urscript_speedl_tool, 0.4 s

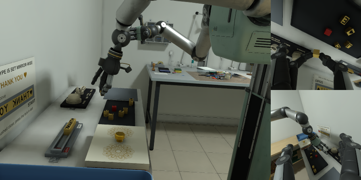R -11 28 1111, -44 7 -89, -88 12 45, 126, tips 0 -75 145, 23 74 147, 0 74 147, -23 74 147. L -122 260 884, -29 96 -1, 38 10 -92, 13, tips 0 17 144, 23 -85 142, 0 -14 146, -23 -83 143. Base. Camera 1152, 2 27 96, 100 -7 0

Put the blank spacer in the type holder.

speedl(in_tool([0.000, 0.000, 0.000, 0.00, 0.00, 0.00]), a=5) # right
rq_move(0) # right
set_thumb([0.000, 0.000, 0.000]) # right
set_index([0.000, 0.000, 0.000]) # right
set_middle([0.000, 0.000, 0.000]) # right
set_ring([0.000, 0.000, 0.000]) # right
speedl(in_tool([-0.150, 0.187, 0.022, -0.35, -0.05, -0.99]), a=5) # left
rq_move(255) # left
set_thumb([0.000, 0.000, 0.000]) # left
set_index([0.000, 0.009, 0.003]) # left
set_middle([0.000, 0.000, 0.000]) # left
set_ring([0.000, 0.003, 0.001]) # left
set_base([0.000, 0.000, 0.000])
